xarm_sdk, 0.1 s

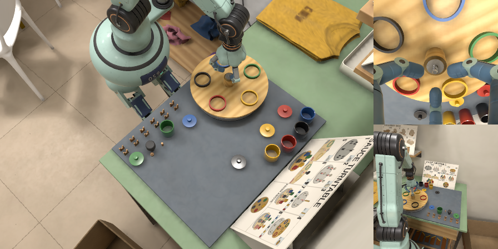R 351 97 136, 0 0 -100, 86 52 0, 35, tips 0 -26 132, 22 12 132, -22 12 132. Base. Camera 797 -463 1171, -36 27 -89, 71 70 -7
arm.set_servo_cartesian([350.7, 97.0, 136.4, -179.9, 0.0, 121.1])
arm.set_gripper_position(209)
arm.move_thumb(0.0, -25.5, 132.2)
arm.move_index(22.3, 12.4, 132.2)
arm.move_middle(-22.1, 12.5, 132.3)
base.move(0.0, 0.0, 0.0)

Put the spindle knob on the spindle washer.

arm.set_servo_cartesian([350.7, 96.9, 136.4, -179.9, 0.0, 121.1])
arm.set_gripper_position(317)
arm.move_thumb(0.0, -39.5, 143.2)
arm.move_index(34.4, 19.4, 143.2)
arm.move_middle(-34.1, 19.5, 143.3)
base.move(0.0, -0.1, 0.0)
